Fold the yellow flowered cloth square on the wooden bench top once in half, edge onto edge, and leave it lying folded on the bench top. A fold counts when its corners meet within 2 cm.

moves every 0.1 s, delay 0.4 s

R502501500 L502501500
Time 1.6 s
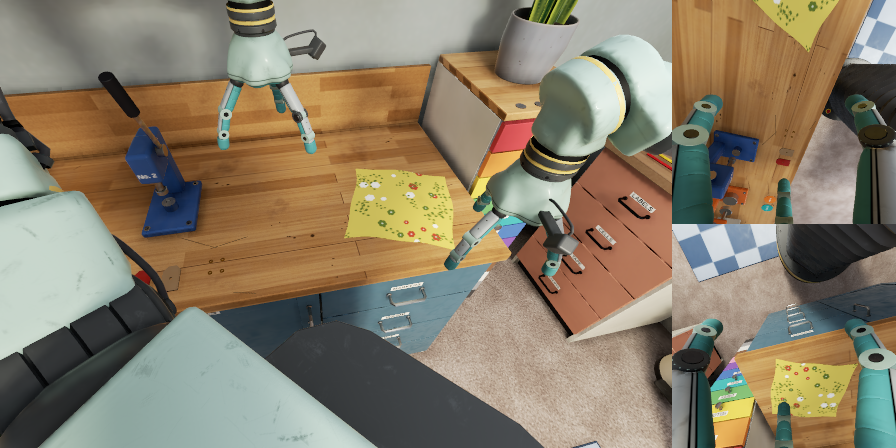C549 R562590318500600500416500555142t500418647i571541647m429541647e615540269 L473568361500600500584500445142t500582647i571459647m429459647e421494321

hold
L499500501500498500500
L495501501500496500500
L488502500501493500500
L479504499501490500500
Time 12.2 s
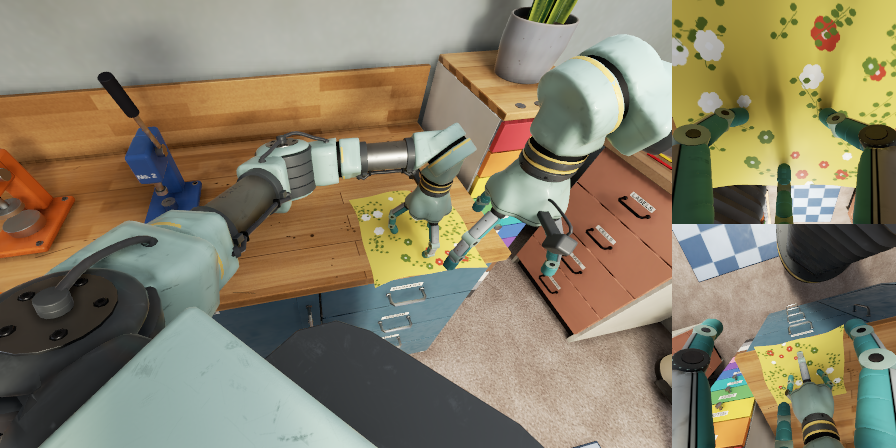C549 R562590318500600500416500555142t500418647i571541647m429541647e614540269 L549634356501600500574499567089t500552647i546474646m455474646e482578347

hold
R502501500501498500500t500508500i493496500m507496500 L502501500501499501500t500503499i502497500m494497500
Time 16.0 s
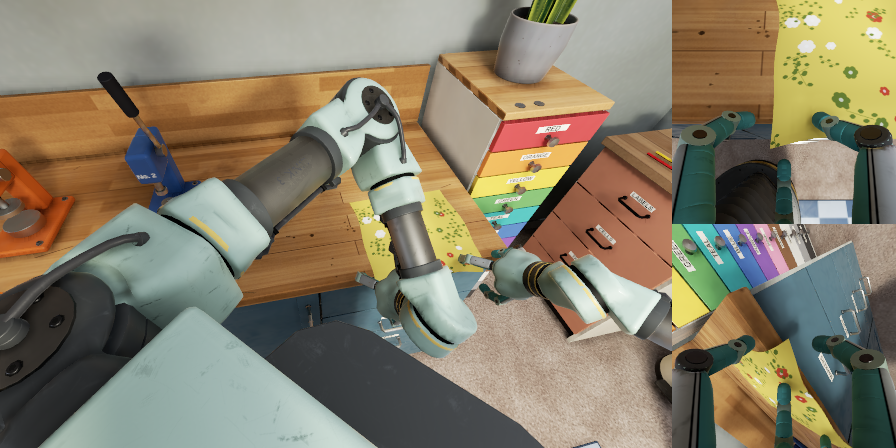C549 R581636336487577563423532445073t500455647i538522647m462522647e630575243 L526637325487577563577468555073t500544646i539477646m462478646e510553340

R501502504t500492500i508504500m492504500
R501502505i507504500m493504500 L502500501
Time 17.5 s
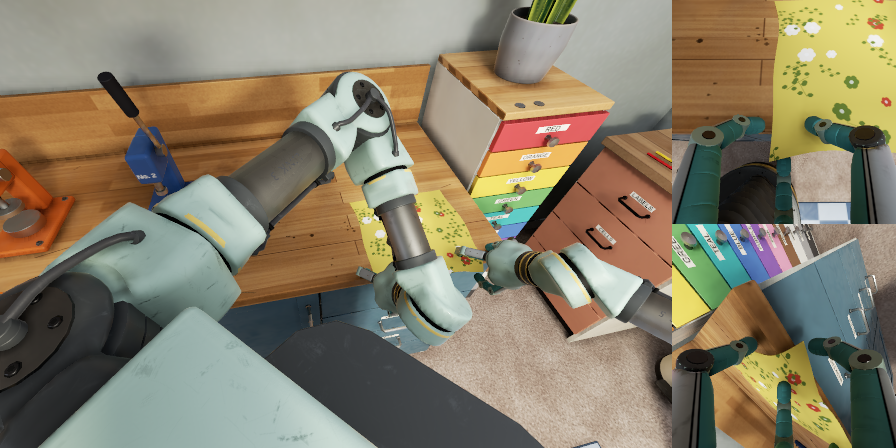C549 R581637343487577563423532445063t500458646i533519645m467519645e627576248 L526636329487577563577468555049t500534645i527484644m473484644e507551342

R502498498t500506499i493496499m507496499 L502497499t500496499i495503499m505503499
R502496497t500504500i497498500m503498500 L502496498t500489497i487507496m513507496
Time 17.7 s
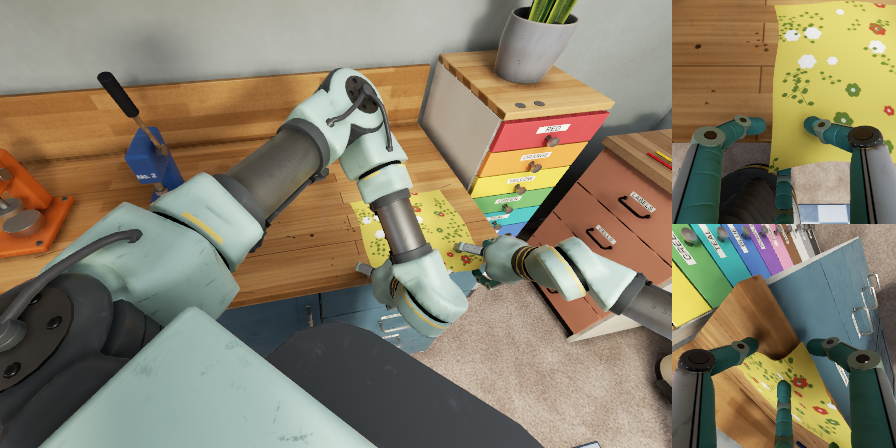C549 R580637345487577563423532445060t500460646i532519645m468519645e626576250 L525636332487577563577468555047t500533645i527485645m474485645e505551343

R502496497t500505499i495497499m505497499 L502496498t500499500i498501500m502501500
R502495498t500511497i487493496m513493496 L502497498t500494499i492504498m508505498
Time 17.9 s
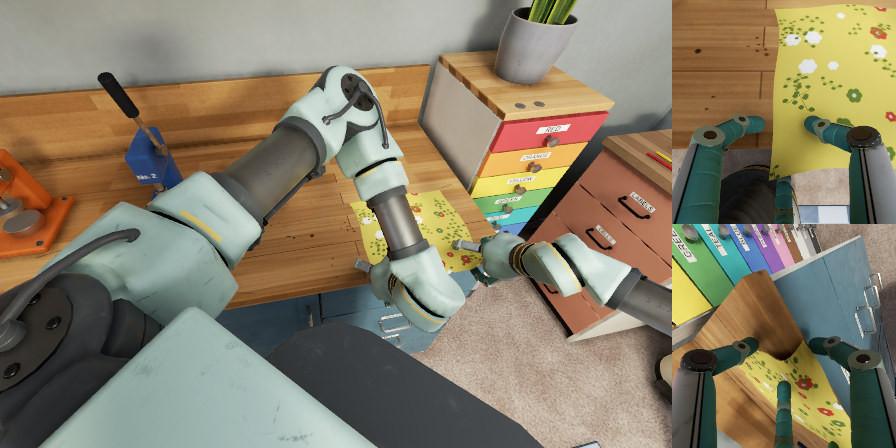C549 R580637347487577563423532445064t500460647i535520647m465520647e625575251 L525636333487577563577468555051t500534646i529484646m472484646e504551343

R502496498t500502500i498499500m502499500 L502497498t500496500
R502496498t500508499i491495498m509495498 L502497497t500494499i494504498m506504498
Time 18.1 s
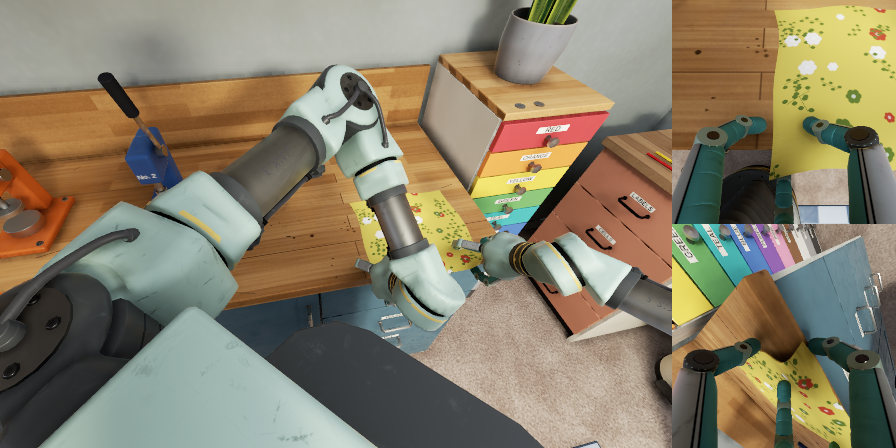C549 R580636346487577563423532445059t500463647i532519646m468519646e626575251 L525636333487577563577468555047t500532646i527485646m474485646e504550343

R502496497t500503500i497498500m502498500 L502497498t500498500i498501500m503501500
R502496497t500505499i495497499m505497499 L502497498t500499500i499501501m502501500
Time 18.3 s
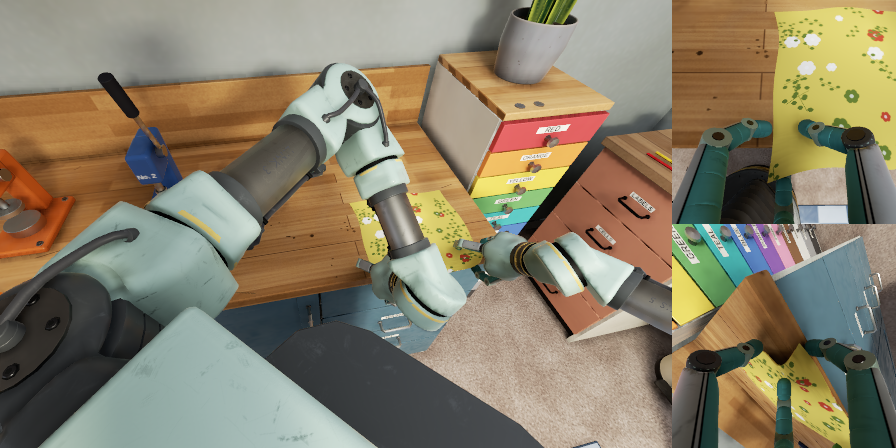C549 R580635346488577563423532446054t500465646i530518646m470517646e626575251 L525635333487577563577468555032t500526645i520489644m480488644e504550343

R502496497t500503500i496498500 L502497498t500498500i498501500m502501500
R502497498t500503500i496498500m503498500 L502498498t500496499i497502499m503502499
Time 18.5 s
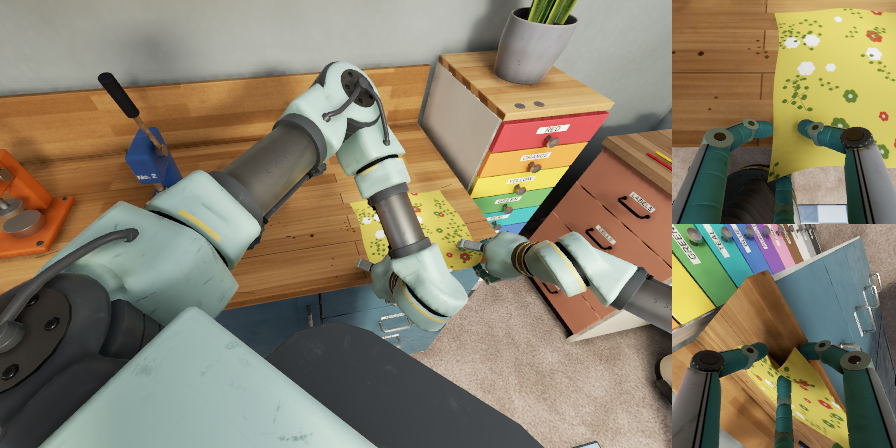C549 R580635345488577563423532446040t500471645i524514645m477514644e626574251 L525635333487577563577468555029t500525645i518489644m482489644e504549343

R502498497t500504499i495497499m504498499 L502498498t500499502i503498503m497498503
R502499497t500501502i500499502m499500503 L502499498t500501501i501499501m499500501
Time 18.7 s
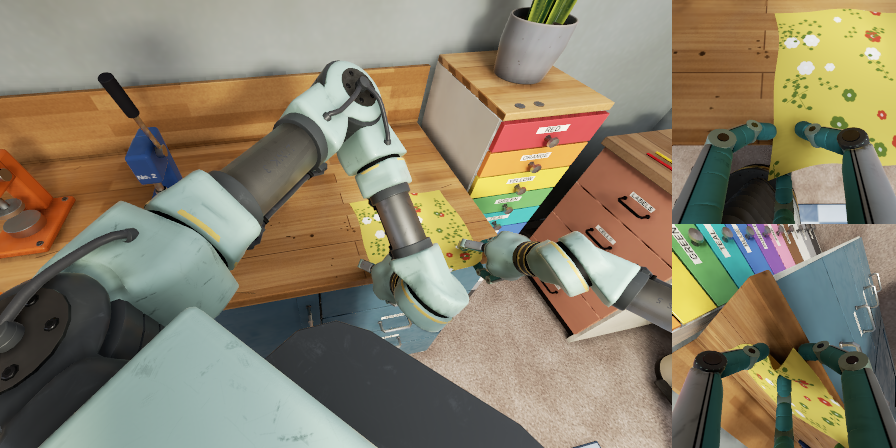C549 R580634345488577563423532446035t500474645i522513645m479513644e627574250 L525634332487577563577468555023t500522644i516491643m484491644e504549343

R502500497t500501502i500500502m499500503 L502500498t500494498i491505496m509505496
R503501497t500501502i500500502m500500502 L502501498t500497501i498501501m502501501
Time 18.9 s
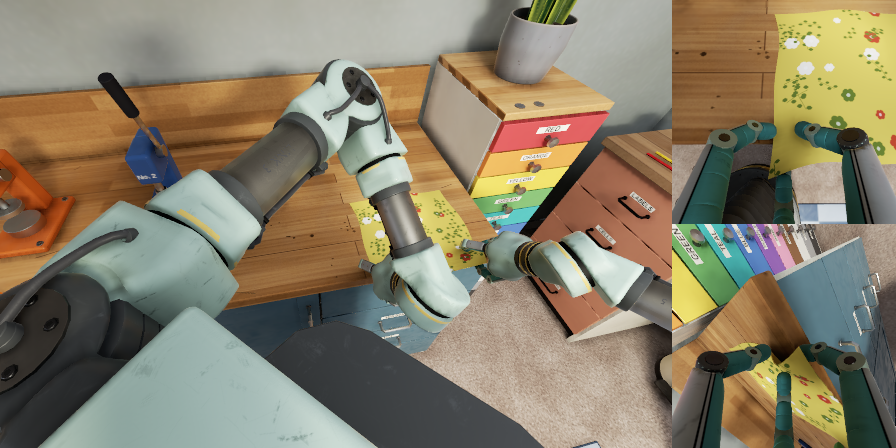C549 R580633344488577563423532446032t500475645i520512644m480511644e627573250 L525633332487577563577468555022t500522645i516491644m485491644e504548343

R503502498t500504501i498499501m503498501 L502501498
R503503497t500506498i493496497m507496497 L502501497t500500502i502499503m498499503
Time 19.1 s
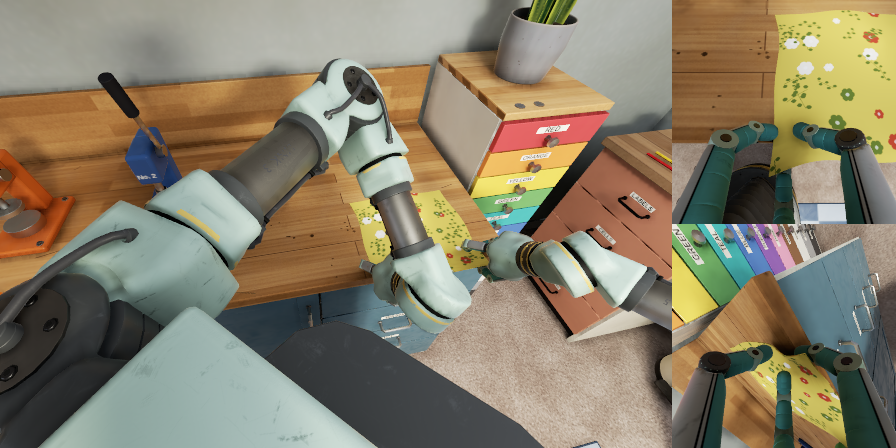C549 R580632344488577563423532446027t500477645i518511644m482510644e627573249 L525633331487577563577468555020t500520645i515492644m486492644e505548343

Rt500503500i498499500m503499500 Lt500498500i501500501m499499501
R502502497t500504498i496498498m504498498 L502501497t500492496i490506495m510506495
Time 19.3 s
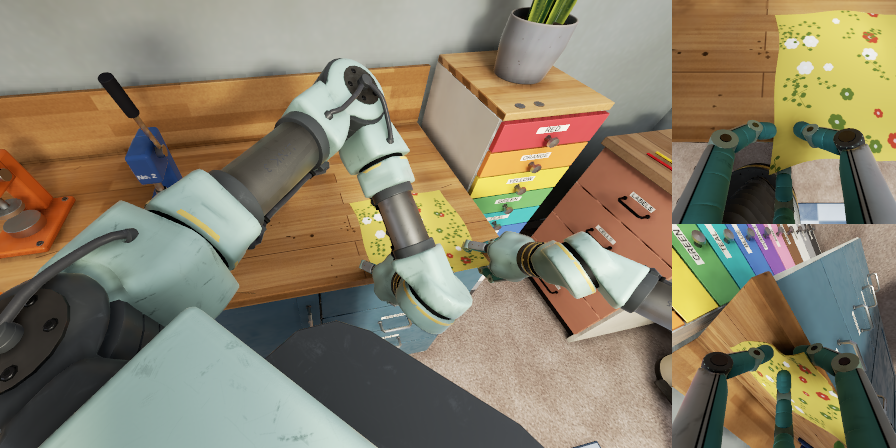C549 R580632343488577563423532446028t500478646i518511646m481511646e628573249 L525633331487577563577468555019t500520645i514492644m486492644e505548342

R502502497t500510496i489494494m512494494 Lt500497500i498501500m502501500
R502502497t500504501i498499501m502499501 L502502498t500499500i498501499m502502499
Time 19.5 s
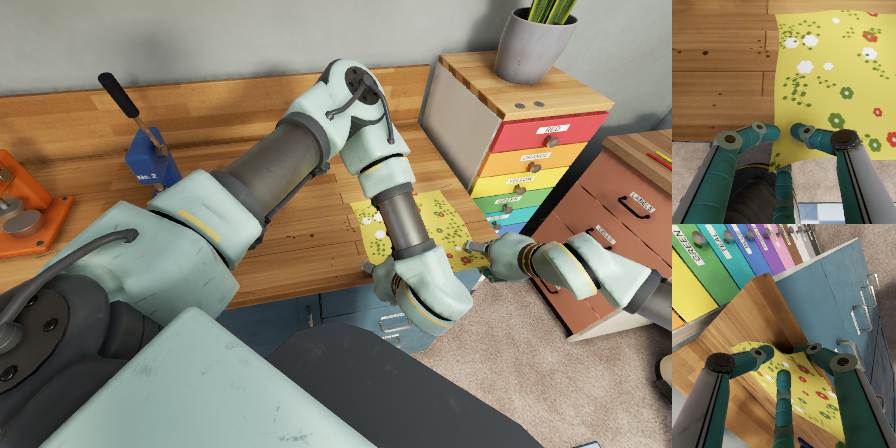C549 R581632343488577563423532446025t500479647i518510646m482510647e628573248 L525633331487577563577468555015t500518646i513493645m487493645e505548342

R502502497t500501502 L502502498t500492496i490506494m511506493
R502502497t500500503i502501504m498501504 L502502497t500482490i478512484m522513484
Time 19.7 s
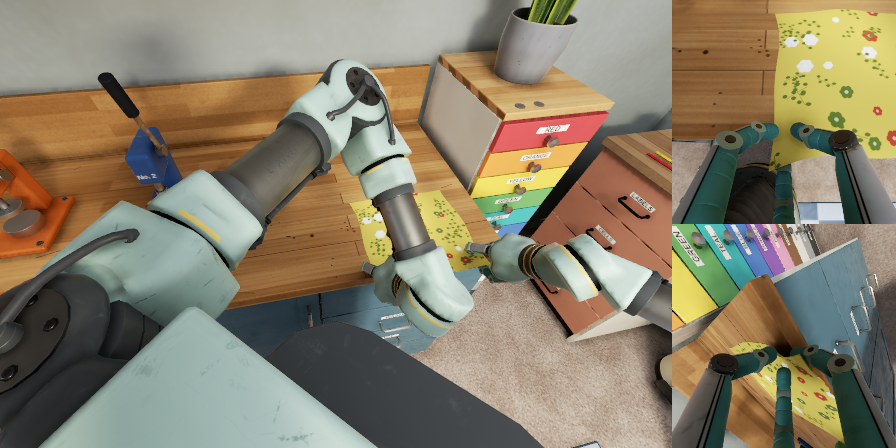C549 R581633342488577563423532446017t500483646i514508645m485508645e628573248 L525633330487577563577468555016t500517646i514492646m487492646e506548342

R502503497t500504500i498499501m502499501 L502502497t500480488i476513482m525514481
R502503497t500505500i496498500m504498500 L502502497i479510484
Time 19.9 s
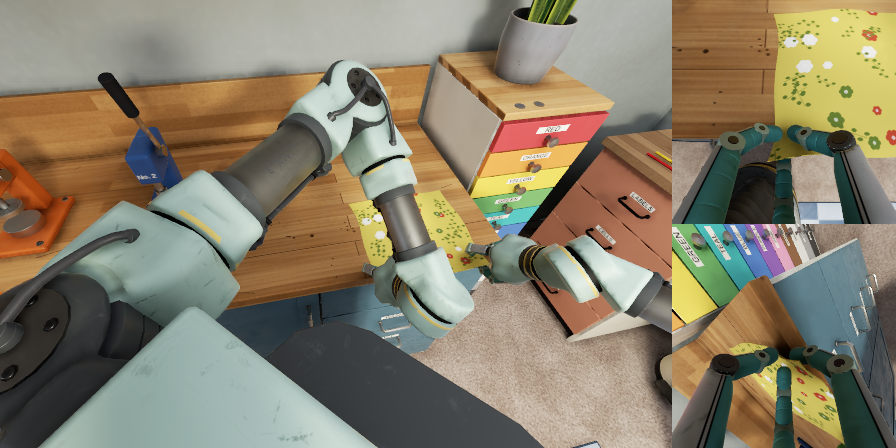C549 R581633342488577563423532446012t500486645i512507644m488507644e628573248 L525633330487577563577468555006t500513644i509495644m491495644e506548342

R502503498t500505500i496497500m504497500 L502502498i481509486
Rt500505500i496497500m504497500
